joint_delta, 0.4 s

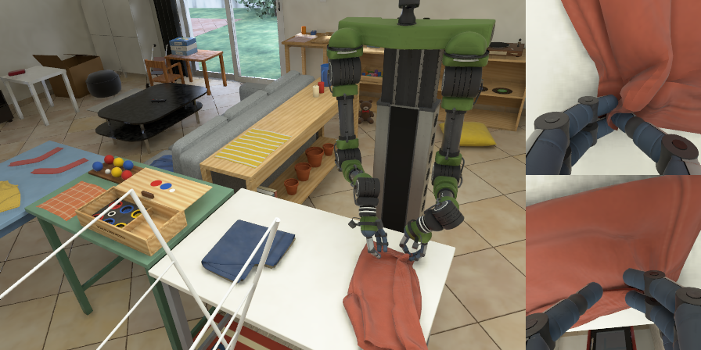R joints -33 12 97 -8 -66 -137, 531 108 848, 0 37 -93, -100 2 1, 19, tips 0 -19 146, 12 17 147, -12 18 147. L joints 11 -1 106 -132 107 -85, 451 200 801, 0 -11 -99, 4 -99 11, 0, tips 0 6 146, 12 -5 147, -12 -4 147. Torso joints 597. Base. Camera 1602 404 1852, -69 -50 -52, -54 84 -9

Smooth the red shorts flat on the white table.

R473541400472555525501t500500500i500500500m500500500 L499500497498498499500t500469480i500524486m500526485 B500500500
